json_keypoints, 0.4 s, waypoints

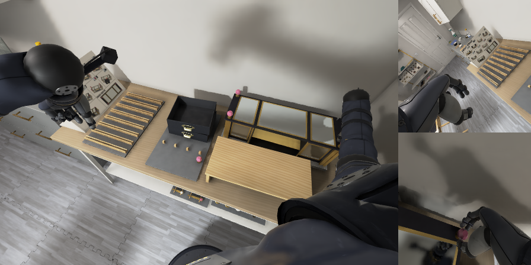R 248 -779 204, 9 5 -99, -85 -51 -10, 28, tips 14 25 124, 24 68 126, 5 68 125, -10 43 56, -22 42 51. L 531 101 474, 0 0 -100, -87 -50 0, 29, tips 15 -25 124, 24 -68 125, 7 -69 125, -10 -40 66, -21 -39 60. Base. Head -25 52. Camera 119 -32 828, 56 -26 -79, -43 -90 0
{"right": {"points": [237.4, -784.9, 323.3, 268.6, -766.7, 206.4, 227.6, -791.1, 201.5], "thumb": [13.8, 25.2, 123.9], "index": [23.9, 68.2, 125.6], "middle": [5.4, 68.2, 125.3], "ring": [-9.9, 42.6, 55.7], "little": [-21.7, 41.6, 50.9]}, "left": {"points": [531.3, 100.3, 594.2, 509.7, 88.6, 474.2, 551.8, 113.0, 474.1], "thumb": [14.6, -24.8, 124.4], "index": [23.5, -68.3, 125.5], "middle": [6.5, -68.6, 125.5], "ring": [-9.6, -40.3, 65.7], "little": [-21.5, -38.9, 59.5]}, "base": [0.0, 0.0, 0.000], "head": [-0.443, 0.907]}

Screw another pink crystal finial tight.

{"right": {"points": [244.7, -790.5, 322.7, 252.1, -749.9, 206.5, 241.6, -805.2, 200.3], "thumb": [14.9, 20.8, 123.9], "index": [23.9, 72.8, 125.6], "middle": [6.4, 72.4, 125.3], "ring": [-9.9, 41.0, 61.4], "little": [-21.3, 39.0, 54.9]}, "left": {"points": [530.7, 100.0, 594.5, 509.0, 88.3, 474.5, 551.4, 112.9, 474.5], "thumb": [14.7, -24.9, 124.4], "index": [23.5, -68.1, 125.4], "middle": [6.4, -68.3, 125.4], "ring": [-9.6, -40.2, 65.3], "little": [-21.4, -39.0, 59.5]}, "base": [0.0, -0.1, 0.000]}
